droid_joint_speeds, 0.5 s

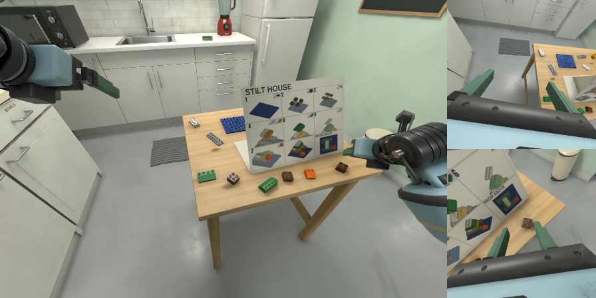R joints 70 39 -19 107 -153 91 34, 636 -372 121, 66 -15 -73, -21 -98 1, 52. L joints 107 55 -34 125 -122 110 55, 532 325 335, 73 11 -67, 15 -99 1, 110. Torso joints 311. Base. Camera 227 8 479, 74 7 -67, 9 -100 0

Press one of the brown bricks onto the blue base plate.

[0.42, -0.04, -0.59, -0.64, -0.11, -0.01, 0.69, 0.52, 0.01, -0.01, 0.00, 0.00, 0.00, 0.01, 0.00, 0.00, -0.004, 0.000, 0.000, 0.000]
